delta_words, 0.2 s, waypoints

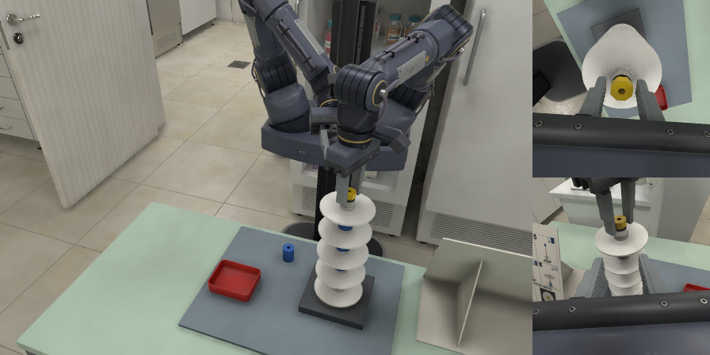R 153 491 807, 2 37 -93, -100 0 -2, 43. L 156 509 685, 1 100 0, -71 1 -71, 37. Base. Camera 824, -1 56 83, 100 2 0

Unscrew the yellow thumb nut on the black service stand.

R right 0 ccw 1 L up 1 cw 26 B500500500
